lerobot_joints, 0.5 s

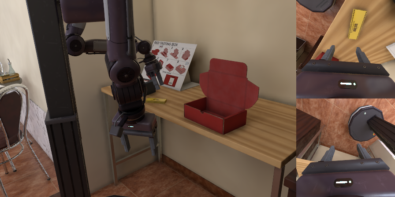R joints 16 95 -105 118 7 -11 31, 117 -359 98, 15 21 -96, -82 57 0, 72. L joints -24 -5 13 111 -40 -67 -8, 364 204 108, 28 -17 -95, 54 84 1, 69. Torso joints 932. Base. Camera -18 -991 481, 24 91 -33, 96 -27 -6
{"right_j1.pos": 16.4, "right_j2.pos": 95.1, "right_j3.pos": -104.8, "right_j4.pos": 118.1, "right_j5.pos": 7.0, "right_j6.pos": -10.5, "right_j7.pos": 31.4, "right_grip.pos": 66, "left_j1.pos": -24.3, "left_j2.pos": -5.3, "left_j3.pos": 13.4, "left_j4.pos": 110.6, "left_j5.pos": -39.9, "left_j6.pos": -67.5, "left_j7.pos": -7.9, "left_grip.pos": 63, "t1.pos": 932.1, "forward.pos": 0.0, "left.pos": 0.0, "turn_left.pos": 0.0}

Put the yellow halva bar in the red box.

{"right_j1.pos": 16.4, "right_j2.pos": 95.1, "right_j3.pos": -104.8, "right_j4.pos": 118.0, "right_j5.pos": 6.9, "right_j6.pos": -10.3, "right_j7.pos": 31.4, "right_grip.pos": 66, "left_j1.pos": -21.3, "left_j2.pos": -5.9, "left_j3.pos": 25.4, "left_j4.pos": 104.3, "left_j5.pos": -50.3, "left_j6.pos": -67.5, "left_j7.pos": -11.2, "left_grip.pos": 63, "t1.pos": 932.0, "forward.pos": -0.1, "left.pos": 0.1, "turn_left.pos": 0.0}
